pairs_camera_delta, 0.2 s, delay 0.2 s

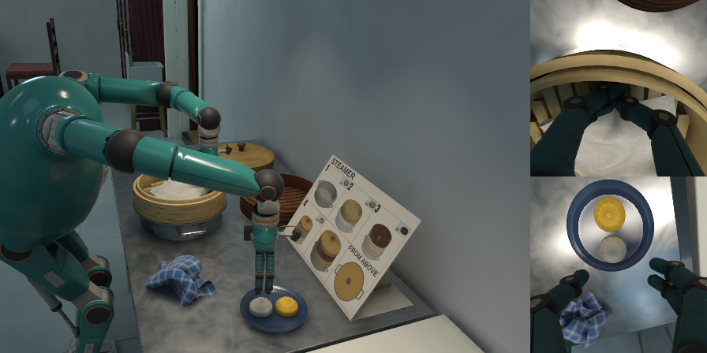R -8 234 1028, -5 91 41, 8 42 -91, 72, tips 0 -45 145, 12 44 146, -12 44 147. L -188 31 1459, -6 90 42, 51 39 -77, 0, tips 0 -2 142, 12 1 145, -12 -13 143. Base. Camera 764, 6 -91 -42

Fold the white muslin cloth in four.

R: position x=+0 y=+0 z=+0 grip=+1 thumb thumb_x=+0 thumb_y=+0 thumb_z=+0 index index_x=+0 index_y=+0 index_z=+0 middle middle_x=+0 middle_y=+0 middle_z=+0 | L: position x=-2 y=-24 z=-31 rotation rx=-0.2 ry=+3.2 rz=+1.4 grip=+1 thumb thumb_x=+0 thumb_y=-19 thumb_z=-13 index index_x=+0 index_y=+18 index_z=-11 middle middle_x=+0 middle_y=+10 middle_z=-4 | base forward=+0 left=+0 turn_left=+0.0
